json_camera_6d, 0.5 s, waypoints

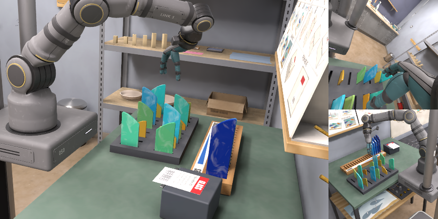R 19 -114 1116, -8 94 34, -55 -32 77, 74, tips 13 -4 105, 17 83 106, 3 83 106. Base. Camera 498, 8 -94 -34
{"arm": {"position": [0.019, -0.114, 1.116], "rotation": [-0.831, 0.126, -0.542, -0.551, -0.324, 0.769], "gripper": 0.074, "thumb": [0.013, -0.004, 0.105], "index": [0.017, 0.083, 0.106], "middle": [0.003, 0.083, 0.106]}, "base": [0.000, 0.000, 0.000]}

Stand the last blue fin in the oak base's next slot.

{"arm": {"position": [-0.034, -0.102, 1.181], "rotation": [-0.314, 0.300, -0.901, -0.946, -0.176, 0.271], "gripper": 0.075, "thumb": [0.013, -0.004, 0.105], "index": [0.017, 0.083, 0.106], "middle": [0.003, 0.083, 0.106]}, "base": [0.000, 0.000, 0.000]}
